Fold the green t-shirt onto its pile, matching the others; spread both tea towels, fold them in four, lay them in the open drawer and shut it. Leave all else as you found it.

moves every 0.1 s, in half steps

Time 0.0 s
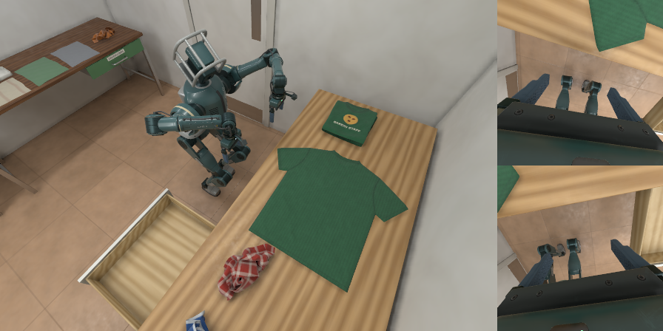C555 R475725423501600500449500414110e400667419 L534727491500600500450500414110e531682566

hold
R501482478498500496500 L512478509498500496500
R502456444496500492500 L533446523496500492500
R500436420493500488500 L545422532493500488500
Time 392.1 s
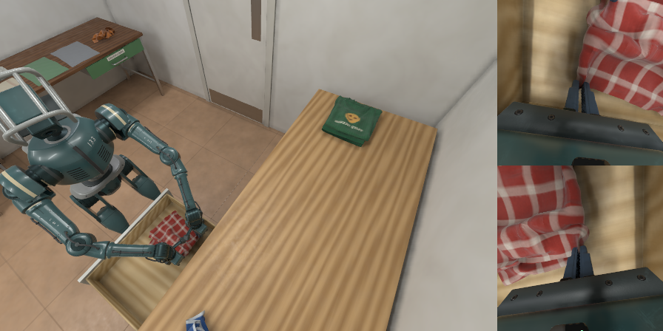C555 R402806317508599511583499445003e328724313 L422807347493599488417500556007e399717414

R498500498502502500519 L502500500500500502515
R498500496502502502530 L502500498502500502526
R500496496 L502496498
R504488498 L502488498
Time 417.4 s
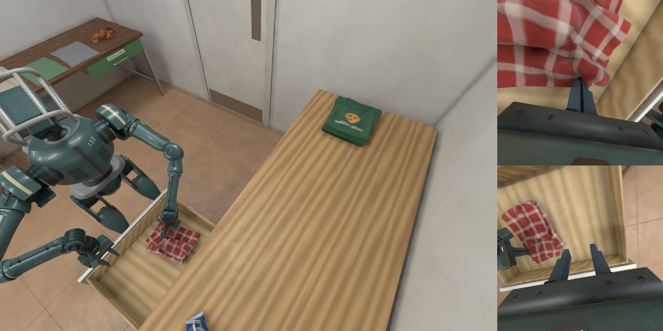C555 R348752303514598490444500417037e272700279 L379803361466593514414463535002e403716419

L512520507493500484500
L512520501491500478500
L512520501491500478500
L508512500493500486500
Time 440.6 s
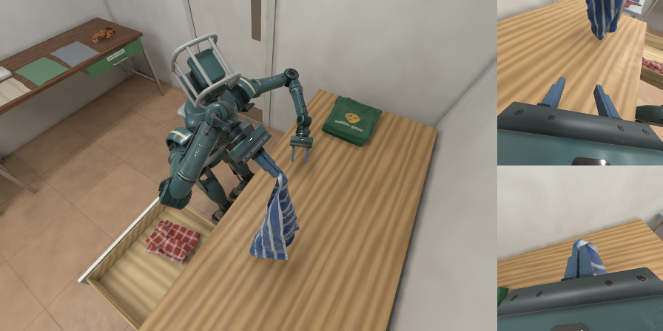C555 R519627329568550447438500421002e440657332 L557740417483551415403504522055e554697536

R568458543494488492500 L500494500486498507500
R566472543496490494500e543474528 L500496500488498507500
R564480543498492496500 L500498500488498505500
R564480545498492496500 L500496500488498505500
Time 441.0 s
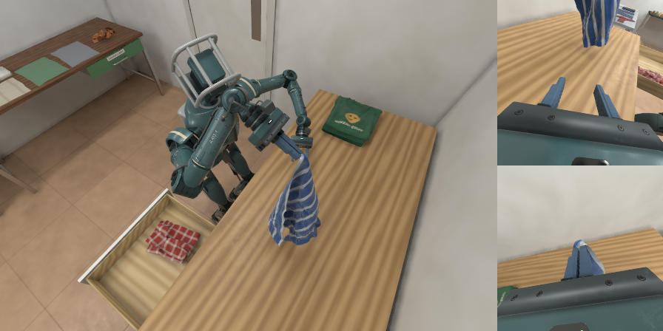C555 R532620338574546450444500417002e450651338 L557739417483542411402502520055e553700538

R564480545496490496500 L500496500488500507500
R560482541496492496500 L502496500488500505500
R539488526498494496500
hold
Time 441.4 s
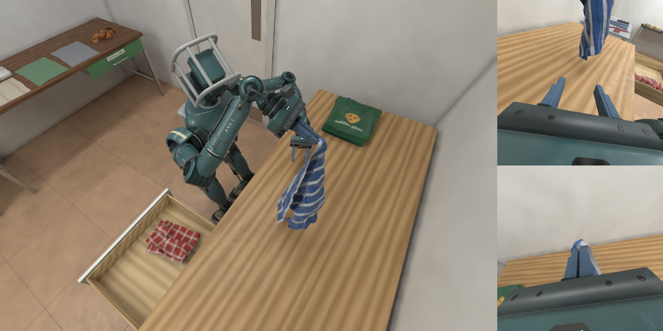C555 R544616346577543453448500414002e458648345 L557739417482534408402501519055e551704539

L498500500500500502500
R498500498 L498500500
hold
hold
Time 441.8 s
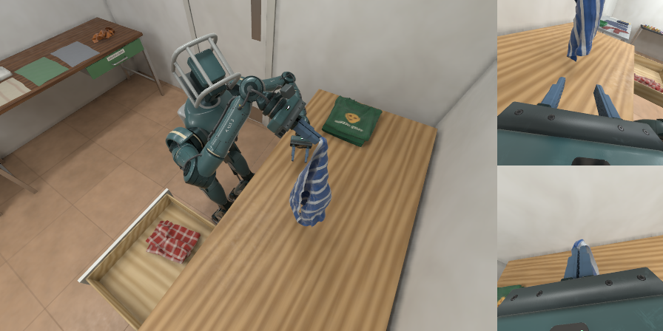C555 R544616346578542453449500414002e458648344 L557739417482534408402500519055e551704539

hold
hold
L498498500
hold
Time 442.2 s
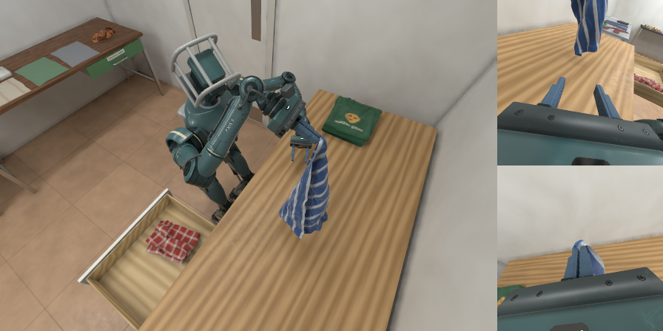C555 R544616346578542453449500414002e458648344 L557738417482534408402500519055e551704539

R500500500
hold
hold
hold
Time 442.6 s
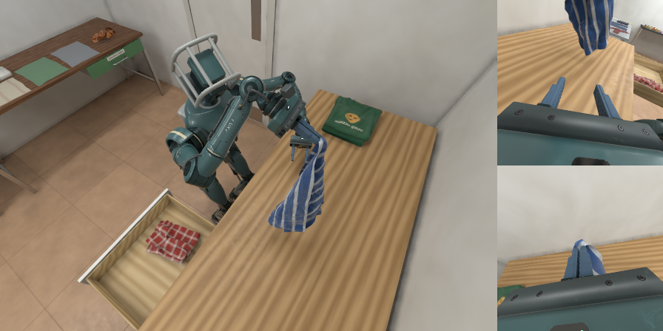C555 R544616346578542453449500414002e458648344 L557738417482534408402500519055e551704539

hold
hold
hold
hold
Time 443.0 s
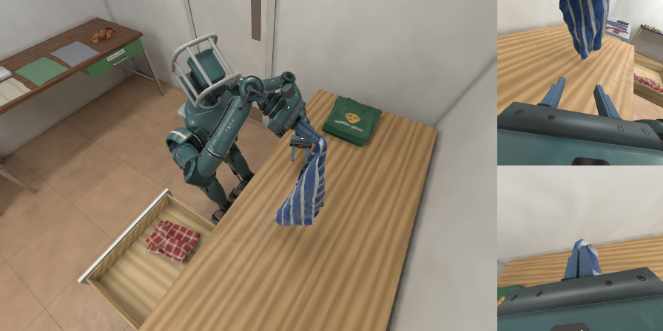C555 R544616346578542453449500414002e458648344 L557738417482534408402500519055e551704539

hold
hold
hold
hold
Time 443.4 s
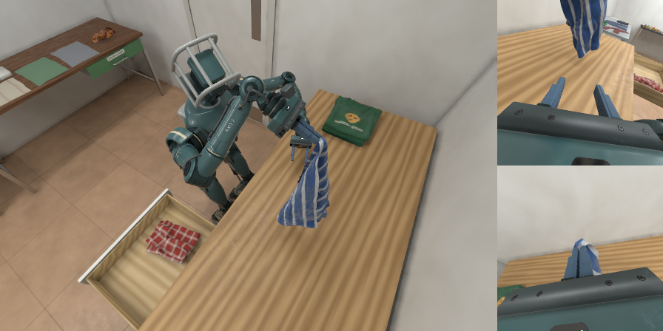C555 R544616346578542453449500414002e458648344 L557738417482534408402500519055e551704539

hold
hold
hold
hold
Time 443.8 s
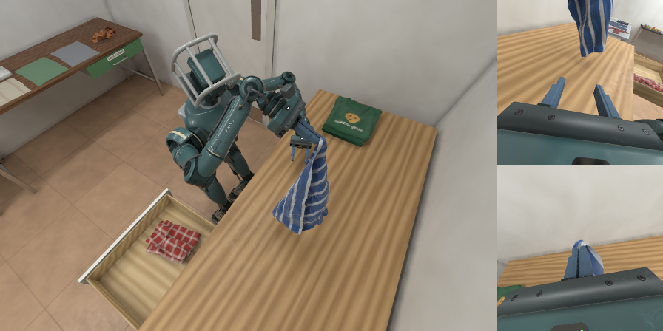C555 R544616346578542453449500414002e458648344 L557738417482534408402500519055e551704539

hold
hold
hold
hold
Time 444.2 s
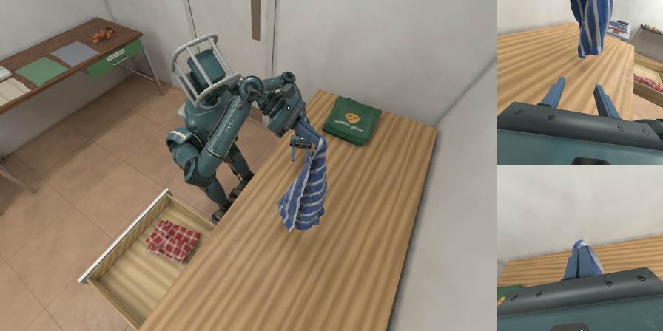C555 R544616346578542453449500414002e458648344 L557738417482534408402500519055e551704539

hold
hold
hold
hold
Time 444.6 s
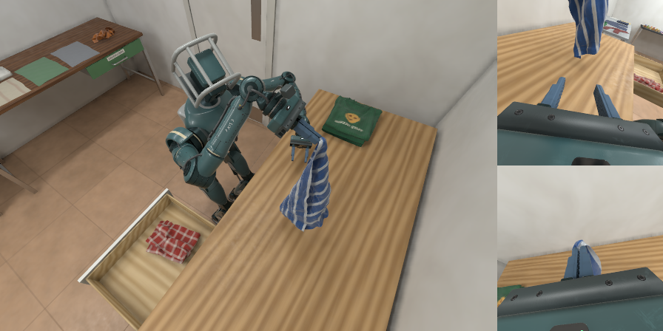C555 R544616346578542453449500414002e458648344 L557738417482534408402500519055e551704539

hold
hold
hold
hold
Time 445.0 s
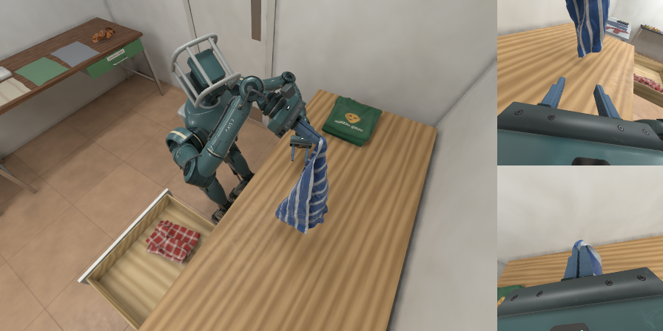C555 R544616346578542453449500414002e458648344 L557738417482534408402500519055e551704539

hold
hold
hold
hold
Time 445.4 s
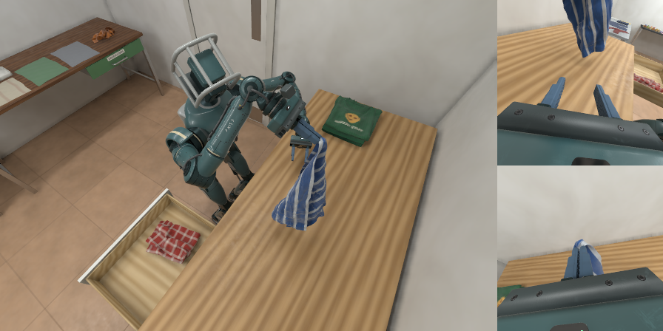C555 R544616346578542453449500414002e458648344 L557738417482534408402500519055e551704539

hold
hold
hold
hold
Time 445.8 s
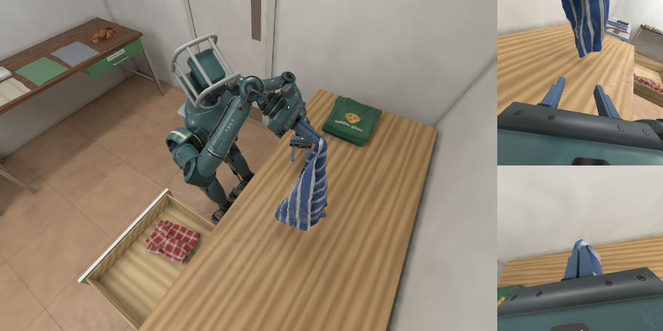C555 R544616346578542453449500414002e458648344 L557738417482534408402500519055e551704539

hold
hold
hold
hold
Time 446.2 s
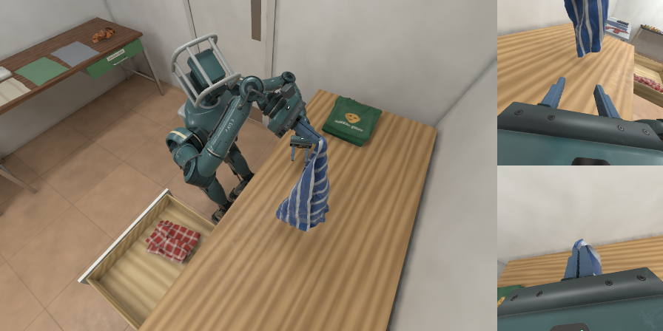C555 R544616346578542453449500414002e458648344 L557738417482534408402500519055e551704539

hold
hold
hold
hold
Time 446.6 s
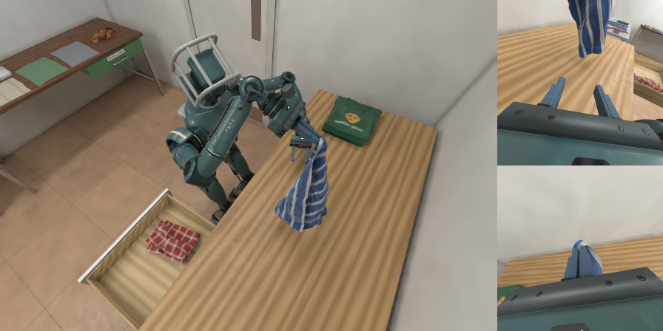C555 R544616346578542453449500414002e458648344 L557738417482534408402500519055e551704539

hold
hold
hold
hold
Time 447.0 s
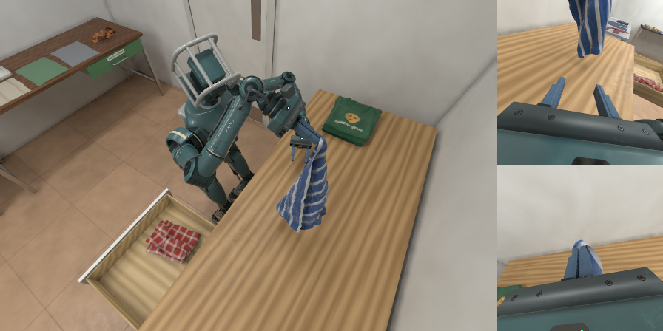C555 R544616346578542453449500414002e458648344 L557738417482534408402500519055e551704539

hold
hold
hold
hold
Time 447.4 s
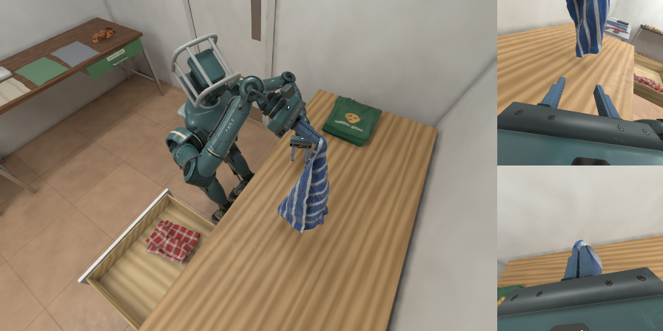C555 R544616346578542453449500414002e458648344 L557738417482534408402500519055e551704539

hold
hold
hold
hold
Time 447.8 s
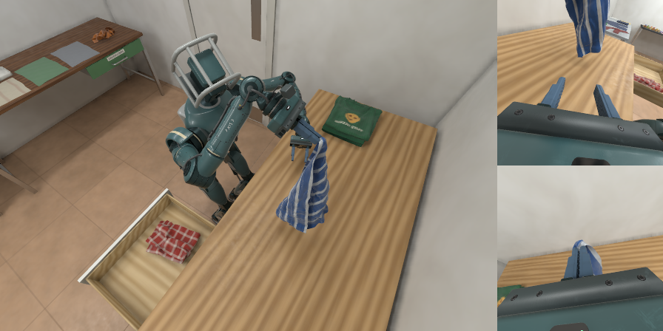C555 R544616346578542453449500414002e458648344 L557738417482534408402500519055e551704539

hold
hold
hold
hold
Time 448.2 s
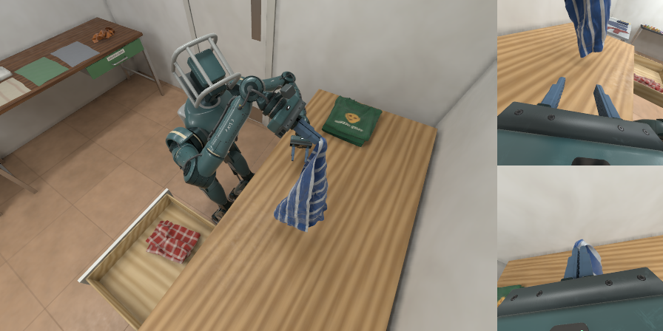C555 R544616346578542453449500414002e458648344 L557738417482534408402500519055e551704539

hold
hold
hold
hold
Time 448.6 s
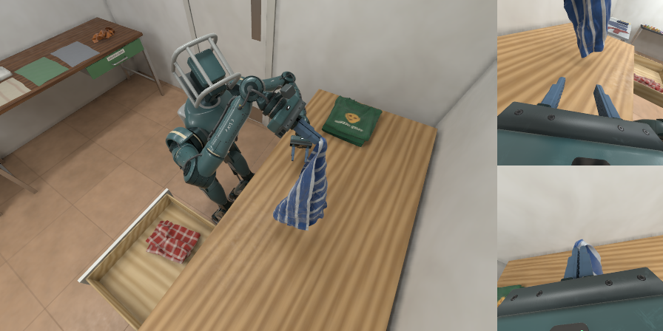C555 R544616346578542453449500414002e458648344 L557738417482534408402500519055e551704539

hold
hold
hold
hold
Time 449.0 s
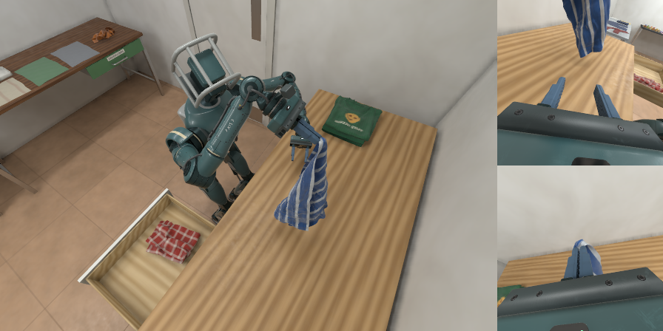C555 R544616346578542453449500414002e458648344 L557738417482534408402500519055e551704539

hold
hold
R500500500490494506500
R500500500481488513500
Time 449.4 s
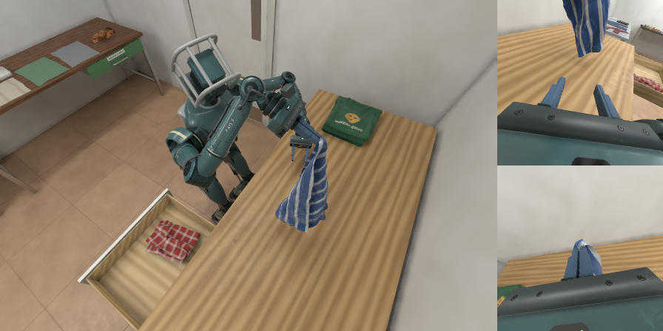C555 R544616346578542454450497414002e458648344 L557738417482534408402500519055e551704539

R500500500475484517500
R500500502475484517500
R500500502475484517500
R500500500475484517500
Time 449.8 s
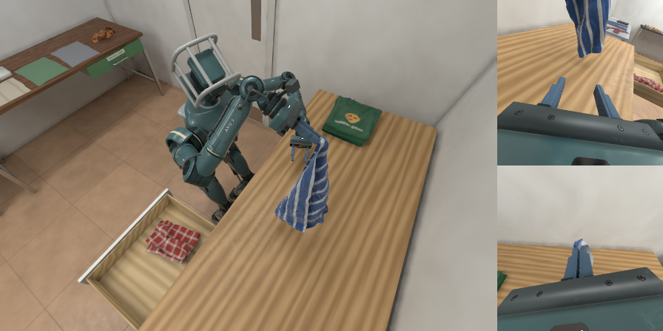C555 R544616346578543455461476411002e458647345 L557738417482534408402500519055e551704539

R500500500475484517500
R502500500475484517500
R502500500475484515500e492492500
R500500502475484515500
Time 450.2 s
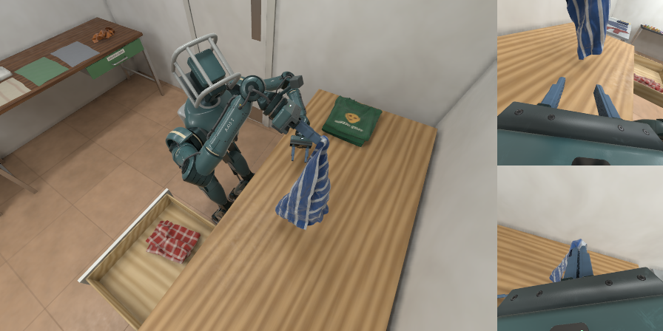C555 R544616346578544455475456413002e457646345 L557738417482534408402500519055e551704539

R498500500475482515500
R500500500477482517500
R500500500477484517500
R500500502475484515500
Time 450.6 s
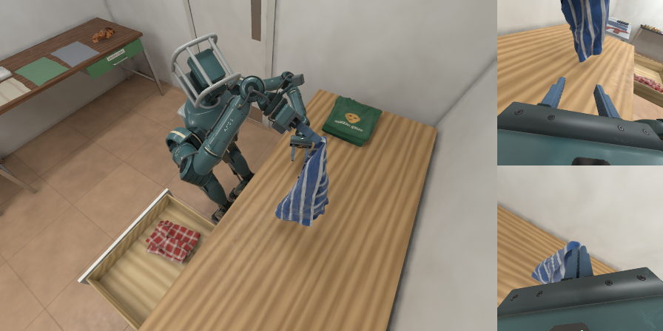C555 R544616346578546457492440421002e456646345 L557738417482534408402500519055e551704539

R500500502475484515500
R500500500475484515500
R500500500475484515500
R500500500475482515500
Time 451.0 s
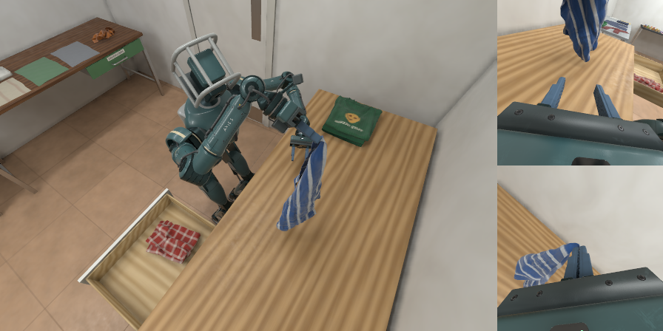C555 R544616346578546458506427431002e455645345 L557738417482534408402500519055e551704539

R500500498475482515500
R500500498475484515500
R500500500475484515500
R500500502477484515500
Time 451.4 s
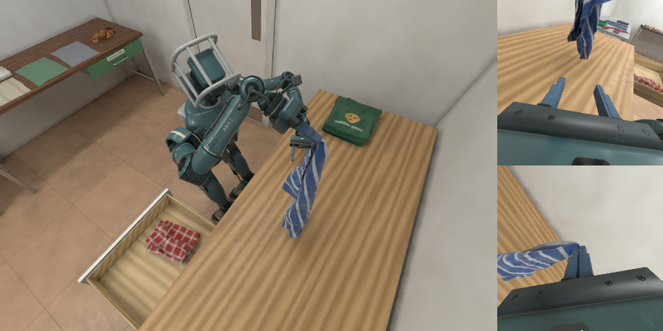C555 R544616346578547459524417450002e455645345 L557738417482534408402500519055e551704539

R500500500477482515500
R500498500475482515500
R500498500475482515500
R500500502475482515500
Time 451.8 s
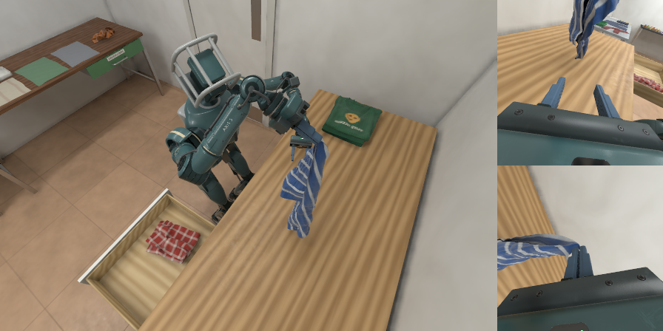C555 R544616346578548460538413469002e455644345 L557738417482534408402500519055e551704539

R500500500475482515500e492494502
R500500500475484513500
R500498500477484513500
R500500500475482515500
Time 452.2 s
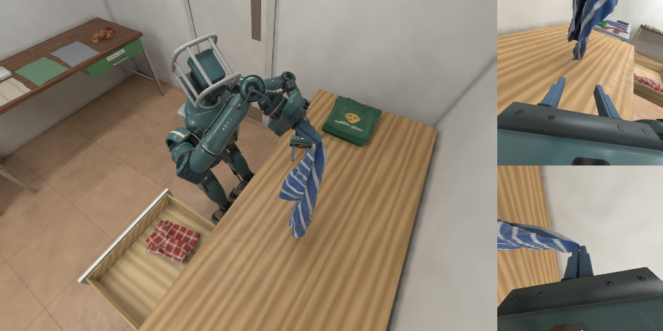C555 R544616346578549461549414490002e454643346 L557738417482534408402500519055e551704539

R500500500475482515500
R500500500477484513500
R500500500484490509500
hold
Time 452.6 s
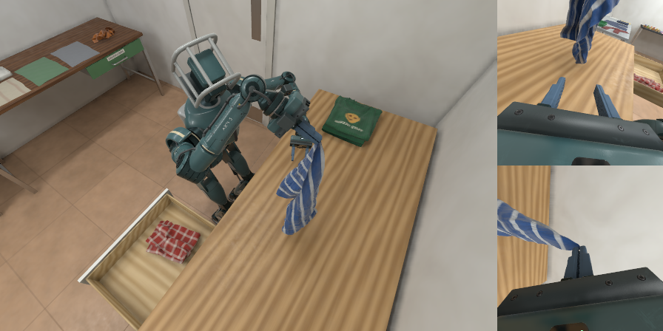C555 R544616346578550462557418509002e454643346 L557738417482534408402500519055e551704539

hold
hold
hold
hold
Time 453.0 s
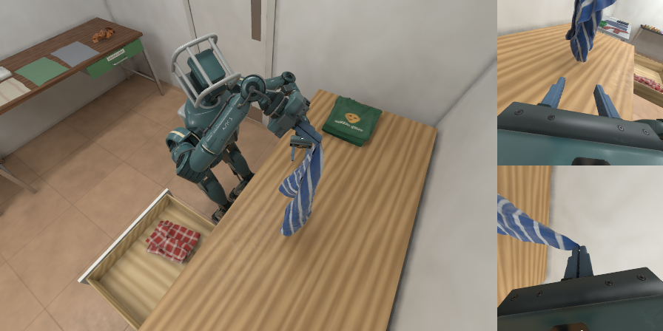C555 R544616346578550461557419510002e454643346 L557738417482534408402500519055e551704539

R500500500500498500500
hold
hold
hold
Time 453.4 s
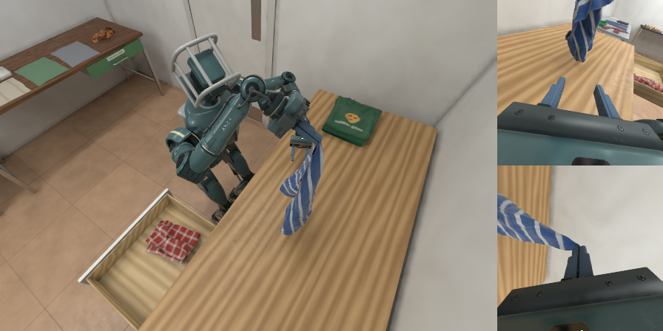C555 R544616346578550462557419510002e454643346 L557738417482534408402500519055e551704539

hold
hold
hold
hold
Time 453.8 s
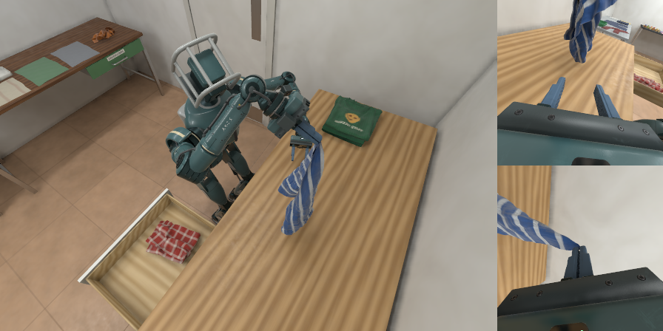C555 R544616346578550462557419510002e454643346 L557738417482534408402500519055e551704539

hold
hold
hold
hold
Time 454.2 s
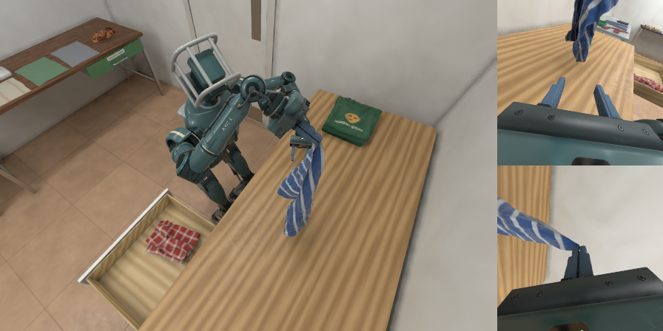C555 R544616346578550462557419510002e454643346 L557738417482534408402500519055e551704539

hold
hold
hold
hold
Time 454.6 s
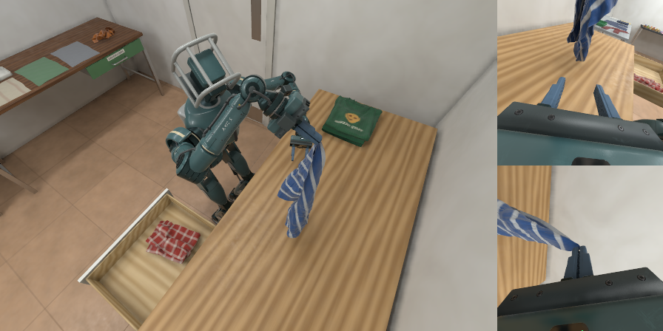C555 R544616346578550462557419510002e454643346 L557738417482534408402500519055e551704539

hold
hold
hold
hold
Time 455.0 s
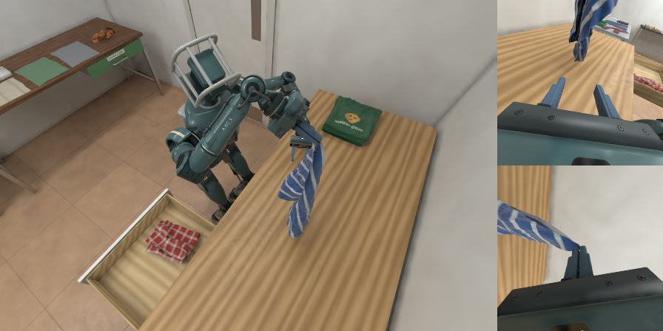C555 R544616346578550462557419510002e454643346 L557738417482534408402500519055e551704539

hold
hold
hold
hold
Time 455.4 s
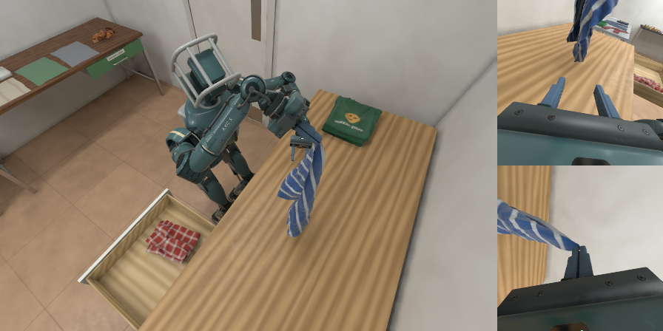C555 R544616346578550462557419510002e454643346 L557738417482534408402500519055e551704539

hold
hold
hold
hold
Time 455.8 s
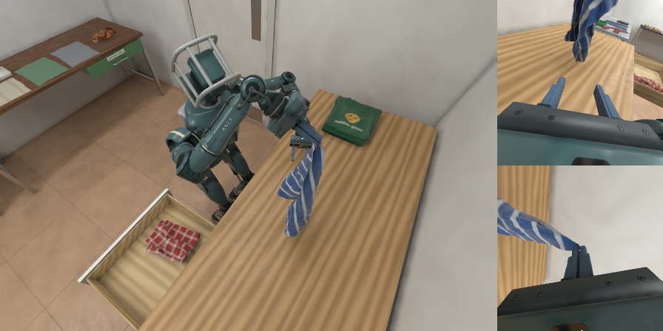C555 R544616346578550462557419510002e454643346 L557738417482534408402500519055e551704539

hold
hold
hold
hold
